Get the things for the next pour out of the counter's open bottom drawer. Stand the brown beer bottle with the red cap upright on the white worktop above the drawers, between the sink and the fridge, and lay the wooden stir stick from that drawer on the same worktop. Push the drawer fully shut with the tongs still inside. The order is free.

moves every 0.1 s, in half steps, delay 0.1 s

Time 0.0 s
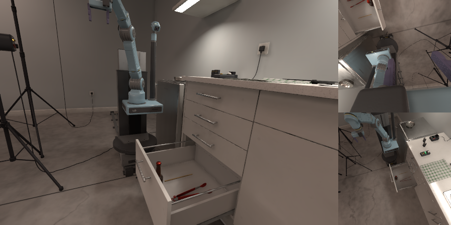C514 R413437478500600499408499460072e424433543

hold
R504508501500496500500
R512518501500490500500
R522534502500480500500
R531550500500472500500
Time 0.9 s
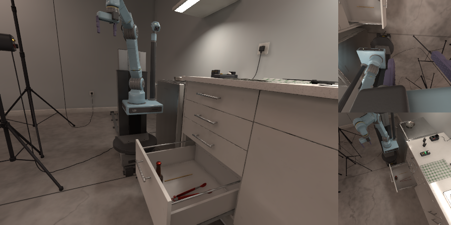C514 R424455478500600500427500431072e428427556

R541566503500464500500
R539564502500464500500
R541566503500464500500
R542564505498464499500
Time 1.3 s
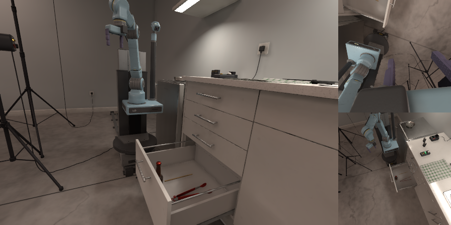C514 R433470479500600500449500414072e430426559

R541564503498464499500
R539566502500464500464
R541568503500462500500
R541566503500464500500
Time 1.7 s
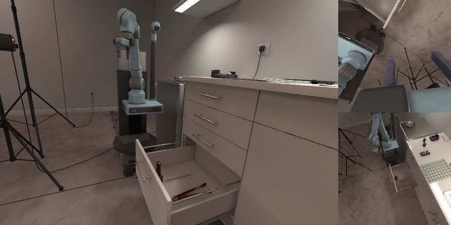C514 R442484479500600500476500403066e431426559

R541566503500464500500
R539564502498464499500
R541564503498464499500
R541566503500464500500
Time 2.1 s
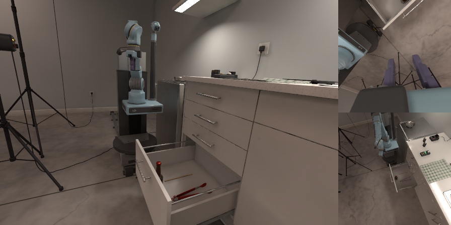C514 R451499479500600500504500400036e432427555

R541566503500464500500
R540568505500464500500
R541566503500466500500
R543570503500466500500
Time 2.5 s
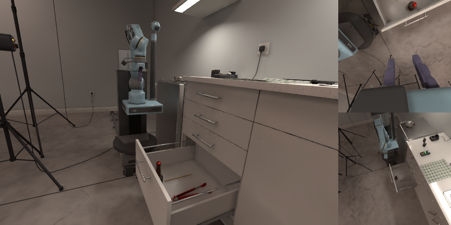C514 R460514480500600500531500405036e434430549

R545576504500476500500
R553584504
R557592503
R555594504
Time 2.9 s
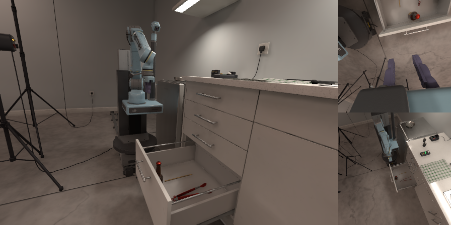C514 R471532480499600501541501409036e439435538

R557594505
R557592505
R557594503
R555592503
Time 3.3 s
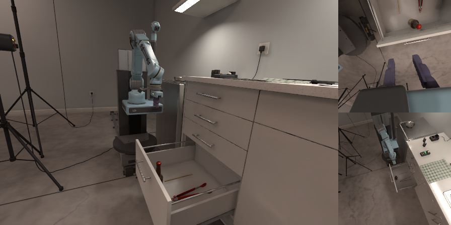C514 R484553481500600501541501409036e449445526

R555590504
R555592504
R555592503
R555592504
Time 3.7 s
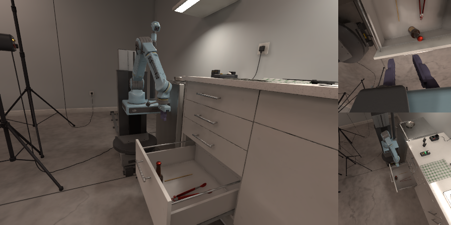C514 R496573481500600501541501409036e461459517

R553596504
R547598502
R539598502
R534602503
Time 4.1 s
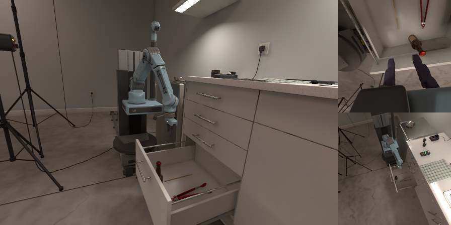C514 R507595482500600501541501409036e474476510

R529604502
R524606502
R516606502
R510608501
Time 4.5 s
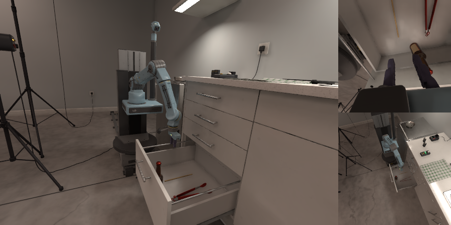C514 R512618482500600501541501409036e483496506

R506606500
R502610501
R500608500
R498610499
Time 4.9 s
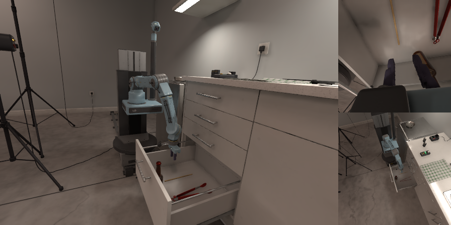C514 R513642482500600501541501409036e487518504

R498608499
R499608502
R499600502
R500588500
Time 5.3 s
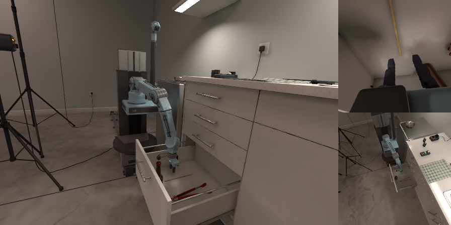C514 R513666482500600501541501409036e486542506

R501564498
R500544500
R500522500
hold
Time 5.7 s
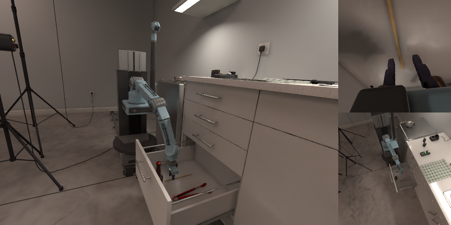C514 R513676482500600501541501409036e485554508

hold
R501500498
R502502499
R506506502
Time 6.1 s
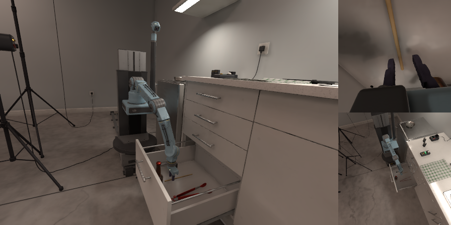C514 R513677482500600500541500409036e485554509

R508508502
R506508502
R504508501
R504510501
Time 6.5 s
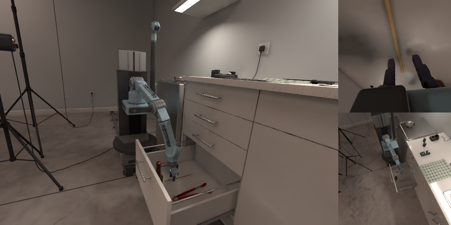C514 R514678482500600500541500409036e485557510

R502510501
R502510501
R500510500
R500510500
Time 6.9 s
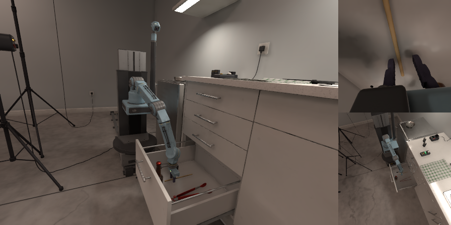C514 R515681483500600500541500409036e485560511

R500510500
R500510500
R500500500
hold
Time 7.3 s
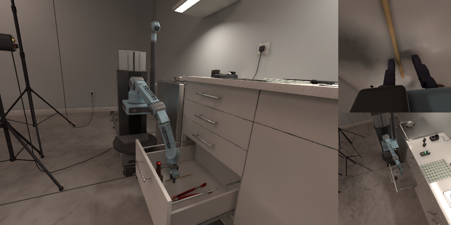C514 R515681482500600500541500409036e485561511

hold
hold
hold
hold
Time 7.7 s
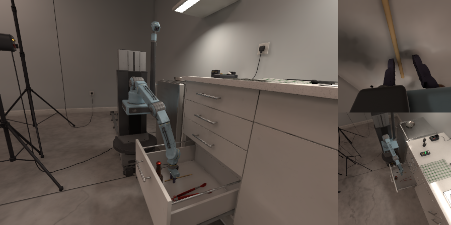C514 R515681482500600500541500409036e485561511

R498500501500500500464
hold
R500498500
hold
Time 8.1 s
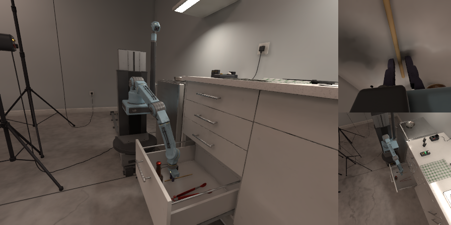C514 R515681483500600500541500409008e485560511

hold
hold
hold
hold
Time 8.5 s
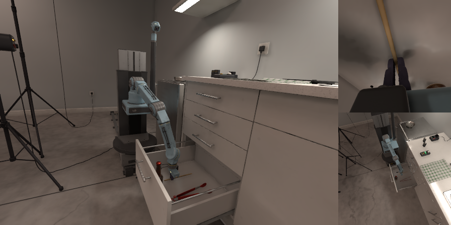C514 R515681482500600500541500409007e485560511

hold
hold
R495482496
R489460495
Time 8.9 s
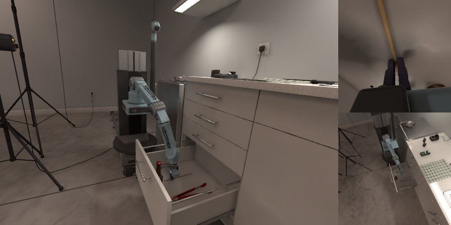C514 R514680482500600500541500409007e485558510

R486442492
R484432491
R480424490
R476420489
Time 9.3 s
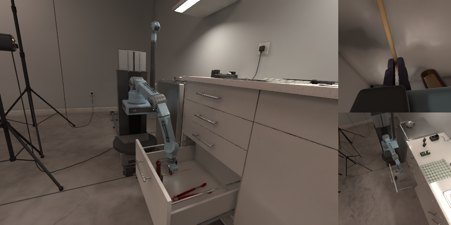C514 R511665481500600500541500409007e485541505

R473410486
R469402485
R467394485
R470394490
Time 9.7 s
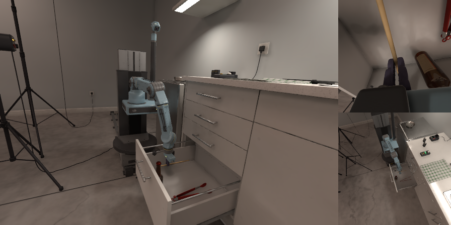C514 R504644478500600500541500409007e480519500

R475394493502502501500
R476390496502508501500
R480390499500520500500
R485392502500530500500
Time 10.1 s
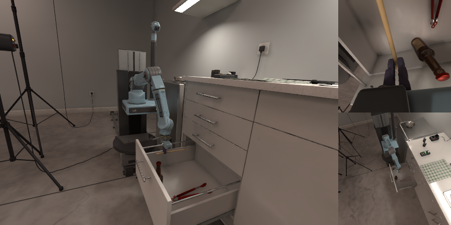C514 R499620477501600500534500406007e474496501

R488390507501534502500
R491390510501534502500
R492390512502536501500
R494392515502536501500
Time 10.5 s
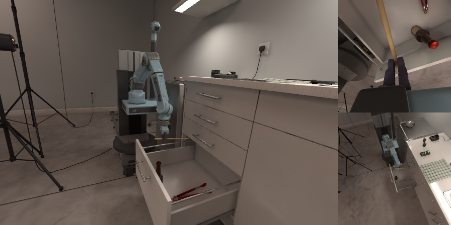C514 R496596479500600500508500400007e470474509

R494392513500534500500
R494388513500534500500
R494390513502534501500
R494392515502534501500
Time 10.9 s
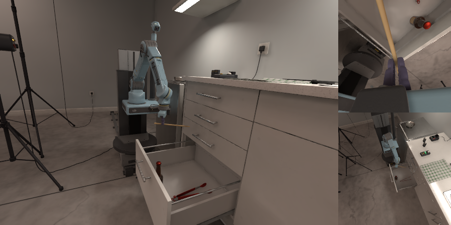C514 R495572482500600500482500402007e465456521

R494392513500534500500
R496390514500534500500
R496390515502534501500
R494392515502534501500
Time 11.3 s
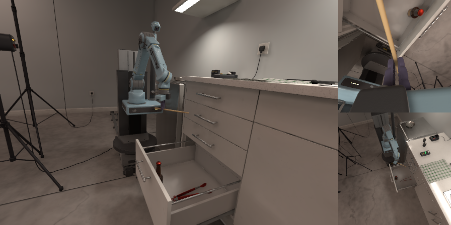C514 R493548486500600500457500410007e460442535

R494390513502536501500
R494392513500534500500
R494390513500534500500
R494390513502534501500
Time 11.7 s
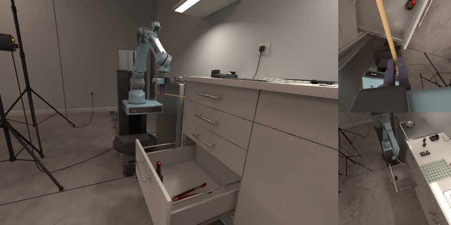C514 R492524489501600500434500425007e454433549

R494390513501534502500
R496392514499534502500
R502396515500534500500
R511402520502534501500
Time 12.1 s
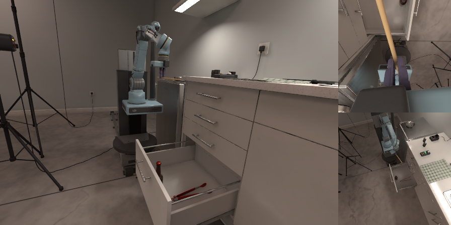C514 R491499493500600500417500445007e450428560

R531418525502528501500
R553434533500522500500
R578458540
R593478546
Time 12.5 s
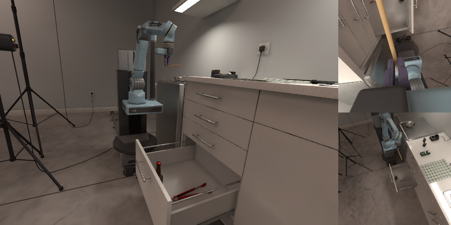C514 R502485500500600500409500460007e452427563

R601494548502500501500
R601498548
R601502546
R601502546
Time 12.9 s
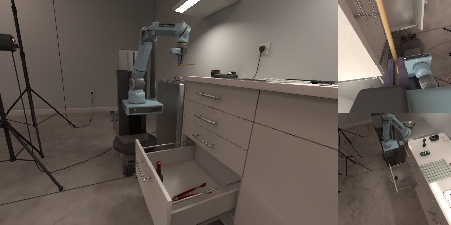C514 R524484510500600500408500460007e462430562

R600500546
R596502545
R583508539
R568514531
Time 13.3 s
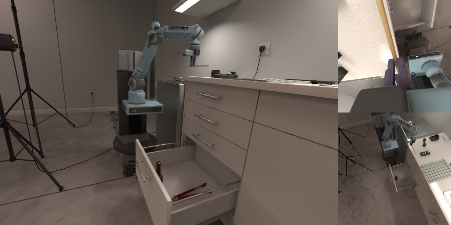C514 R545484519500600500408500460007e475436560

R544524520
R524536511
R509544505
R504544501
